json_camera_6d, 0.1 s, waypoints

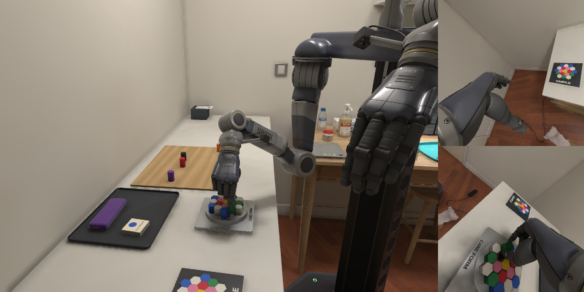R 36 160 857, -1 94 33, -16 33 -93, 9, tips 16 30 124, 16 62 126, 6 45 63, -10 43 56, -22 42 51. L 215 29 407, 1 94 35, 79 -22 58, 96, tips 15 12 123, 21 -106 124, 4 -106 125, -13 -107 122, -28 -104 102. Base. Camera 522, -1 -94 -34
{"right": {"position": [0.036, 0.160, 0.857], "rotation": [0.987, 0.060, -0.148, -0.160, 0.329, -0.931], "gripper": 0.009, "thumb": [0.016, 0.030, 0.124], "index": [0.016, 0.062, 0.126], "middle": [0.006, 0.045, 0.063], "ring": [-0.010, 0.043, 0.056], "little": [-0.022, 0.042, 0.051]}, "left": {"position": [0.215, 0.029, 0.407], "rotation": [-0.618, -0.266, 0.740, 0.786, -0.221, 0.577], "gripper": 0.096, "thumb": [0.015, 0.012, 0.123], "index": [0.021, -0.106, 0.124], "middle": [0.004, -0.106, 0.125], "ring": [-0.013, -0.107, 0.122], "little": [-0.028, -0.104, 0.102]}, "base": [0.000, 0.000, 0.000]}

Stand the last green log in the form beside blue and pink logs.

{"right": {"position": [0.036, 0.164, 0.858], "rotation": [0.988, 0.046, -0.145, -0.152, 0.342, -0.928], "gripper": 0.000, "thumb": [0.016, 0.043, 0.120], "index": [0.017, 0.049, 0.121], "middle": [0.006, 0.045, 0.063], "ring": [-0.010, 0.043, 0.056], "little": [-0.021, 0.041, 0.051]}, "left": {"position": [0.215, 0.029, 0.407], "rotation": [-0.618, -0.266, 0.740, 0.786, -0.220, 0.578], "gripper": 0.096, "thumb": [0.015, 0.012, 0.123], "index": [0.021, -0.106, 0.124], "middle": [0.004, -0.106, 0.125], "ring": [-0.013, -0.107, 0.122], "little": [-0.028, -0.104, 0.102]}, "base": [0.000, 0.000, 0.001]}
